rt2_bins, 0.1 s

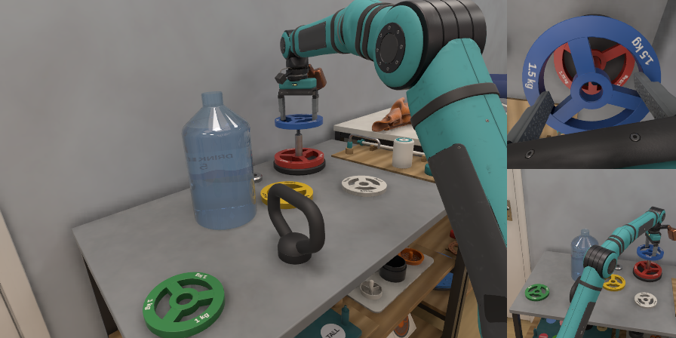R 961 -20 176, 0 0 -100, 70 72 0, 101. Base. Camera -13 358 394, 91 -20 -35, -24 -97 -7

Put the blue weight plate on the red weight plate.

0 128 128 128 128 128 128 0 128 128 128
